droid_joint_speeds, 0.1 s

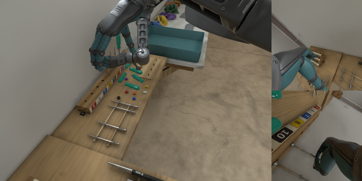R joints -25 59 -36 122 -61 -86 29, 339 -436 139, 29 -95 -12, 96 29 0, 0, tips 17 37 106, 19 53 108, 6 45 62, -10 43 56. L joints 91 23 -78 108 58 -96 79, 515 -7 422, 0 0 -100, -100 0 0, 96, tips 15 12 123, 21 -106 124, 4 -106 125, -13 -107 122. Torso joints 617. Base. Camera 733 369 667, -46 -60 -65, -79 61 0

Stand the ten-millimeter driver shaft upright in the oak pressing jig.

[0.00, 0.00, 0.00, 0.00, 0.00, 0.00, 0.00, 0.99, -0.001, -0.021, 0.002, 0.000, 0.021, 0.002, 0.000, 0.000, 0.000, 0.000, 0.000, 0.000, 0.00, 0.00, 0.00, 0.00, 0.00, 0.00, 0.00, 0.00, 0.000, 0.000, 0.000, 0.000, 0.000, 0.000, 0.000, 0.000, 0.000, 0.000, 0.000, 0.000, 0.000, 0.000, 0.000, 0.00]
